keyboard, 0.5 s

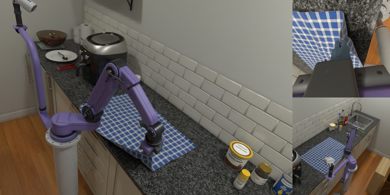R 127 700 650, 4 95 32, -71 25 -66, 2. Camera 809, 9 53 84, 99 -16 0

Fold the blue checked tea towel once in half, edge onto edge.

> d34 f10 w44 k12 e12 j10 x2
